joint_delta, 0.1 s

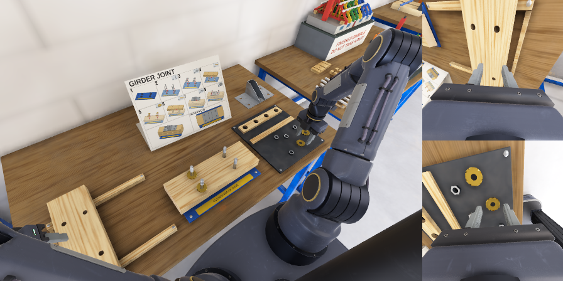R joints 46 29 -7 101 -15 35 -126, 311 -533 42, 0 0 -100, -100 9 0, 49. L joints 23 33 -23 91 25 58 122, 430 407 98, 12 -42 -90, 5 91 -42, 42. Torso joints 582. Base. Camera 43 192 760, 51 -41 -76, -59 -80 3

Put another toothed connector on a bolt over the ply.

R502505500499500496499500 L500500500500500500500499
